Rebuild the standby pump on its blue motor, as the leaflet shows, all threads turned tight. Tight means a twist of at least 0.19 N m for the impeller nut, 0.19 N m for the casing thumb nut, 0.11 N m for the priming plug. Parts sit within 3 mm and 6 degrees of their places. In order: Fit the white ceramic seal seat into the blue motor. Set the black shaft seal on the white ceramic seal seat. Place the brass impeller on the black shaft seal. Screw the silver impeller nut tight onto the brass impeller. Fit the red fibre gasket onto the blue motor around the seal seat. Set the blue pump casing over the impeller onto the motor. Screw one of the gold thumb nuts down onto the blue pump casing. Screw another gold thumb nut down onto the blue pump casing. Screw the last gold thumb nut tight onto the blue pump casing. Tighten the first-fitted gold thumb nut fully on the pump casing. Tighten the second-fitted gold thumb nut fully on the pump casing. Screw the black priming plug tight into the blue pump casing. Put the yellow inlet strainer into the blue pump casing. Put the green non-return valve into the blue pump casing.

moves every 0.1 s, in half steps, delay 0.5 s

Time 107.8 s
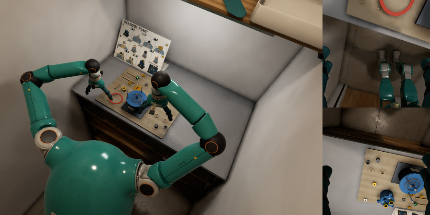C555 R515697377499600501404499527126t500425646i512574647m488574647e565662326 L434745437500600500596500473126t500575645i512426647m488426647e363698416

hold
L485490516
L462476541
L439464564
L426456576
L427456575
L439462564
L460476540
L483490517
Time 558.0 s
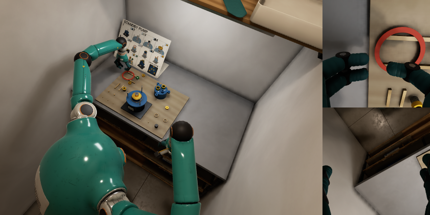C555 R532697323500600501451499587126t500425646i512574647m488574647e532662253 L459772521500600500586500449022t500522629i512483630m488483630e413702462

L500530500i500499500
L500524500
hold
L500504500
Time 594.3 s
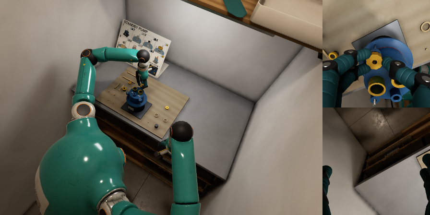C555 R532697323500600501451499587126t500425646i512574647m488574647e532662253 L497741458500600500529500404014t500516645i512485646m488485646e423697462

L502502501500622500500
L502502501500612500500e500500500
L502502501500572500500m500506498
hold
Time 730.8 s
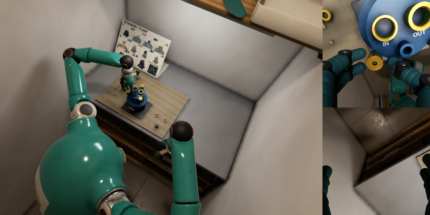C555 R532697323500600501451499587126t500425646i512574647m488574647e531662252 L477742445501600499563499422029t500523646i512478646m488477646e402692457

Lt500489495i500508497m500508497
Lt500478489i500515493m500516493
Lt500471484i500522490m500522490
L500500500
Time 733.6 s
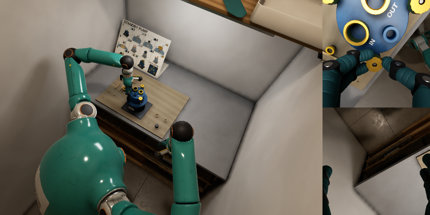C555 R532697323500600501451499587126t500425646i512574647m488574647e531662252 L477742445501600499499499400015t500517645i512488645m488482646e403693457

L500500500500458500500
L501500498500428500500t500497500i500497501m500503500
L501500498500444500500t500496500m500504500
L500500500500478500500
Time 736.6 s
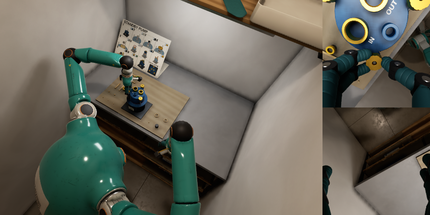C555 R532697323500600501451499587126t500425646i512574647m488574647e531662252 L476742445500600499497499400012t500515644i512486645m488485646e402693457

hold
L502498501500508500500
L500498503500540500500
L500498503500568500500
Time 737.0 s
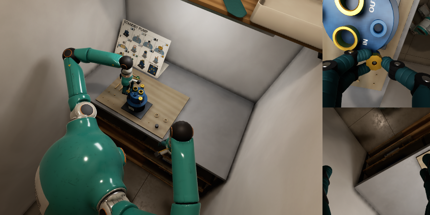C555 R532697323500600501451499587126t500425646i512574647m488574647e531662252 L476742445500600500464500407012t500515644i512485645m488485646e402692457

L502498501498552499500
L506500499498524499500i500521490m500517492
Li500524488m500512494
hold
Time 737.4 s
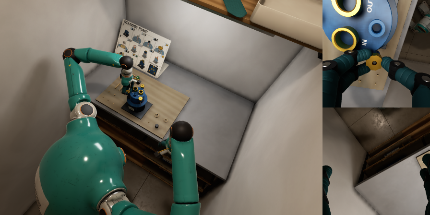C555 R532697323500600501451499587126t500425646i512574647m488574647e531662252 L476742445500600500453500412012t500515645i512485646m488486646e402692457

L507502498499508502500
L507502498499540502500
L507502498500568500500i500523490m500510496
L508502496499554502500
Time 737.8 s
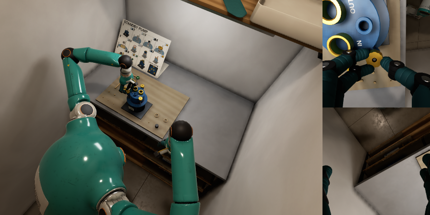C555 R532697324500600501451499587126t500425646i512574647m488574647e531662252 L475742445501600500434501424011t500514644i512483646m488490644e401692456

Li500526488m500506498
L508502493497506500500i500528486m500502499
L508502493i500529486m500497502
hold
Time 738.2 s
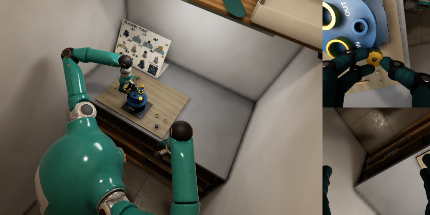C555 R532697324500600501451499587126t500425646i512574647m488574647e531662252 L475742446501600500422501438010t500514644i512482646m488492644e401692456

Lt500481490i500523490
Lt500493497i500508497m500499500
Lt500501500i500499500
Lt500502500i500498500m500497500
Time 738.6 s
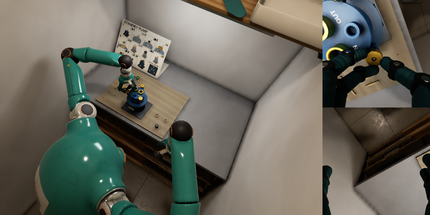C555 R532697324500600501451499587126t500425646i512574647m488574647e531662252 L475742446501600500413501451008t500514644i512481647m488497641e401692456

Lt500503500i500497500m500496501
Lt500503500i500495500m500494501
Lt500506500i500494500m500483504
Lt500505501i500493500m500477506
Lm500473507
Lt500502501i500494500m500471507
L511504496m500470507
L509498495m500472506
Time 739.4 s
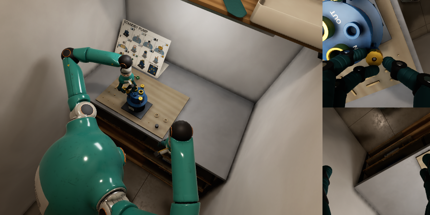C555 R532697324500600501451499587126t500425646i512574647m488574647e531662252 L475742446501600500413501451013t500518645i512479646m488497641e401692456

L503486500i500495501m500498501
L503478500i500497501
L501476498i500504501m500505500
L501484498i500506500m500507499
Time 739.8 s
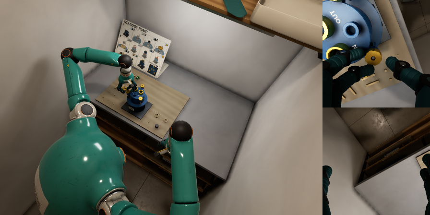C555 R531697323500600501451499587126t500425646i512574647m488574647e531662252 L475741446501600500413501451025t500523645i512474646m488487643e401692456

L500494500m500506499
hold
Lm500502499
hold
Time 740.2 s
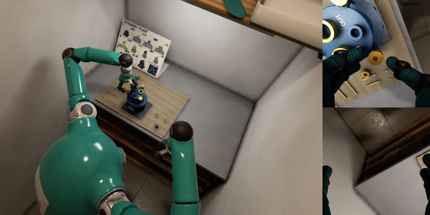C555 R532697323500600501451499587126t500425646i512574647m488574647e531662252 L476738445501600499412500452035t500523646i512471647m488470648e402692457

Lm500501500
L500502500
hold
hold
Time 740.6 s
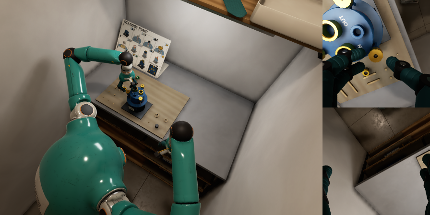C555 R532697323500600501451499587126t500425646i512574647m488574647e531662252 L476736445501600499413500452029t500523646i512477647m488477646e403692457

hold
L518488487500458500500t500502500i500498500m500498500
L538476472500414500500e561520523
L549480465500394500500t500502500e575522525
L549488465500392500500e572518519
L548496466500392500500e570510512
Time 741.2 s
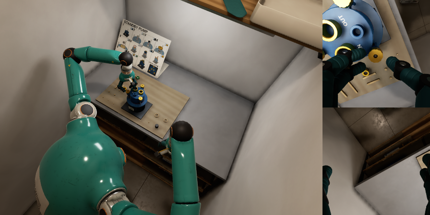C555 R532697323500600501451499587126t500425646i512574647m488574647e531662252 L476737445501600499413500452029t500523646i512477647m488477647e403692457

L546500465500390500500
L546502465500390500500
L549502465500390500500
L549502465500392500500
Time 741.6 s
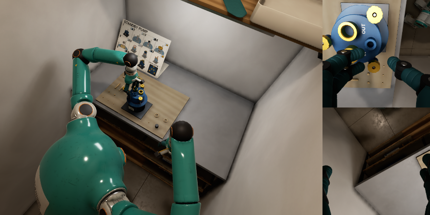C555 R532697323500600501451499587126t500425646i512574647m488574647e531662252 L485733438501600500464500407033t500525646i512475647m488475647e417697462

L548506466498392499500e557494492
L548518466498390499500e550494492
L546532465500390500500
L549552465500392500500
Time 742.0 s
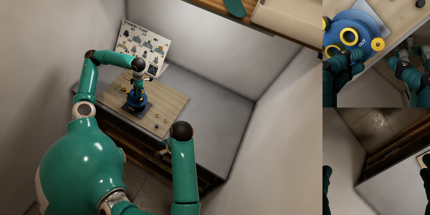C555 R532697323500600501451499587126t500425646i512574647m488574647e531662252 L495733431500600500543500410033t500526646i512475647m488475647e431698463

L549568465498392499500
L548576466498390499500
L548576466500390500500
L549578465500390500500
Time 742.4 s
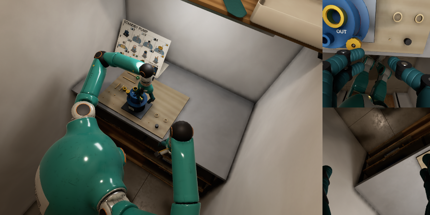C555 R532697323500600501451499587126t500425646i512574647m488574647e531662252 L505737423500600500595500468033t500526646i512475647m488475647e444698461

L548578466501394498500e553528481
L542568470501404498500e545524482
L536554475500420497500e535520485
L520534485498452499500
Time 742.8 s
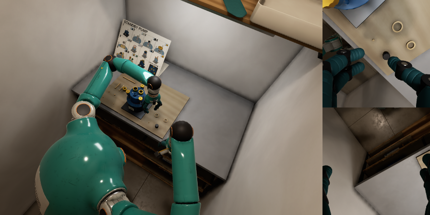C555 R532697323500600501451499587126t500425646i512574647m488574647e531662252 L516752416500600499589500546033t500526646i512475647m488475647e455703459

hold
hold
hold
L496522499
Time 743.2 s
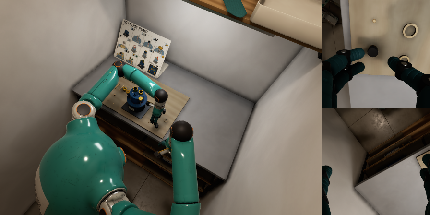C555 R532697323500600501451499587126t500425646i512574647m488574647e531662252 L525767409500600500538500592033t500526646i512475647m488475647e465709455

L491546498
L491548498
L497536500
L500520500
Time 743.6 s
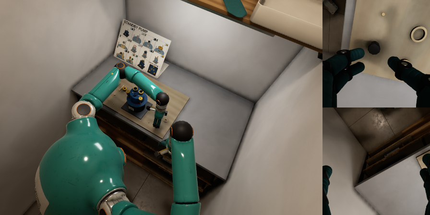C555 R532697323500600501451499587126t500425646i512574647m488574647e531662252 L526768408500600499531500595033t500526646i512475647m488475647e466709455

hold
hold
Lt500495500i500504500m500505500
Lt500494500i500505500
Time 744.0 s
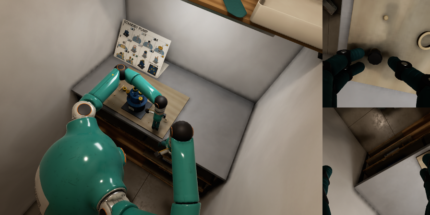C555 R532697323500600501451499587126t500425646i512574647m488574647e531662252 L524777408500600499531500595033t500526646i512475647m488475647e466714455

Li500505500m500506500
Lt500494500i500505500m500506500
Lt500494500i500505500m500506500
Lt500494500i500505500m500506500
Lt500499500i500505500m500501500
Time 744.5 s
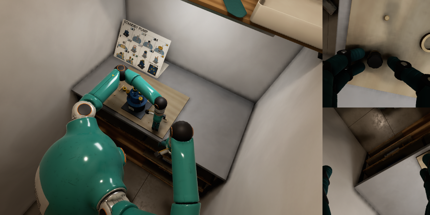C555 R532697323500600501451499587126t500425646i512574647m488574647e531662252 L524778408501600499531500595027t500522646i512478647m488478647e466714455

Lt500497499i500502500m500503499
Lt500492496i500505498m500506497
Lt500487494i500507496m500510496
Lt500489496i500506497m500508497
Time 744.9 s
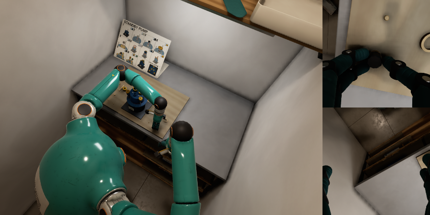C555 R532697323500600501451499587126t500425646i512574647m488574647e531662252 L524778408501600499531500595016t500517646i512483647m488484647e466714456

L500492500t500491497
L500484500i500507498
L500472500t500490496
L498466499
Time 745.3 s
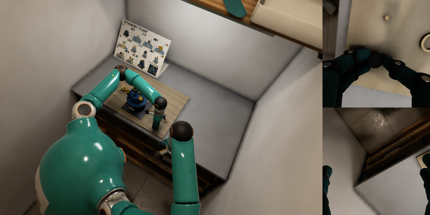C555 R532697323500600501451499587126t500425646i512574647m488574647e531662252 L524778408501600499531500595014t500515645i512484647m488485647e466714456

L498476499m500508497
hold
Li500508497m500509497
Lt500489496
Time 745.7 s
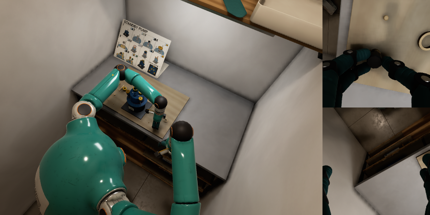C555 R532697323500600501451499587126t500425646i512574647m488574647e531662252 L524775408501600499531500595014t500515645i512484646m488485647e465713456

L497496503500496500500
L484472513500484500500
L469444526500472500500
L453422539500458500500t500488495i500509497m500510496
L445410546500450500500
L443404549499448502500t500487495m500511496
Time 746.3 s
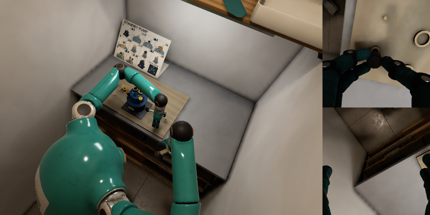C555 R532697323500600501451499587126t500425646i512574647m488574647e531662252 L524772408501600499531500595014t500515645i512484646m488485647e465711456

L444404547499448502500
L443404549500446503500
L440410549500444503500
L430436559499434502500
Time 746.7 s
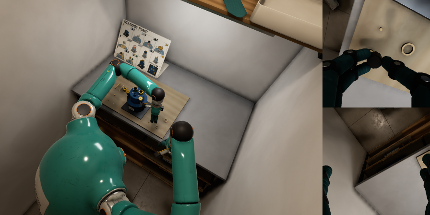C555 R532697323500600501451499587126t500425646i512574647m488574647e531662252 L517759415501600500507500600013t500515645i512484646m488485646e453703460

L421468567500426500500
L425498565500430500500
L440516552499444502500
L467516528499468502500
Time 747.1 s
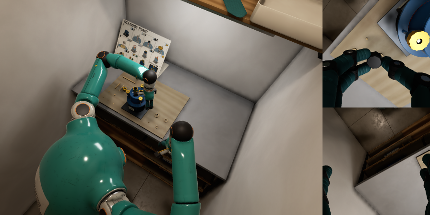C555 R532697323500600501451499587126t500425646i512574647m488574647e531662252 L504738425501600500468501595013t500515645i512484646m488485646e438694461

L490506510
L500500500502498501500
hold
L500500500
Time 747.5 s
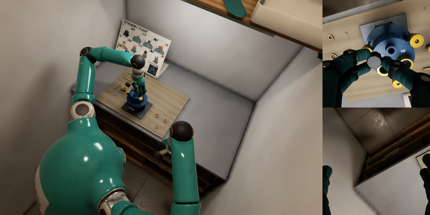C555 R532697323500600501451499587126t500425646i512574647m488574647e531662252 L489732439501600499426501567013t500515645i512484646m488485646e417692461

hold
L502506501
L504512501
L504518501
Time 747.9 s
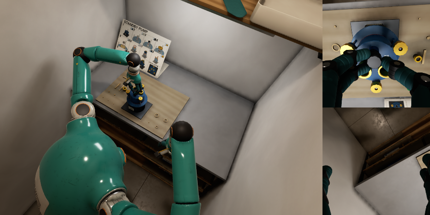C555 R532697323500600501451499587126t500425646i512574647m488574647e531662252 L486734441501600500420501560013t500515645i512484646m488485646e415692460

L503518500
hold
L500504500
hold
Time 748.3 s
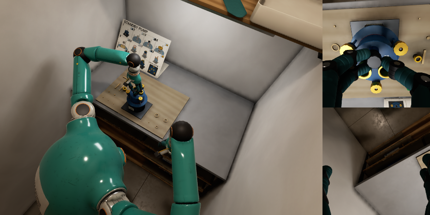C555 R532697323500600501451499587126t500425646i512574647m488574647e531662252 L486735441500600500420501560013t500515645i512484646m488485646e415692460

hold
L502502501500550500500
L503502500500600500500e503498500
L503504500500620500500
L503502500500620500500
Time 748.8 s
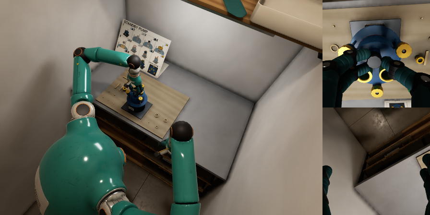C555 R532697323500600501451499587126t500425646i512574647m488574647e531662252 L486737441501600500420501560013t500515645i512484646m488485646e415693460

L503502500500620500500
L501504498501622498500
L501504498501622498500e503500500
L501502498502622501500
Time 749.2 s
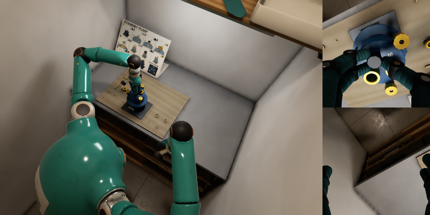C555 R532697323500600501451499587126t500425646i512574647m488574647e531662252 L487737441501600499465501594013t500515645i512484646m488485646e415693461

L501502498502622501500
L501504498500622500500
L500502497500622500500
L498502499501620498500e498498499
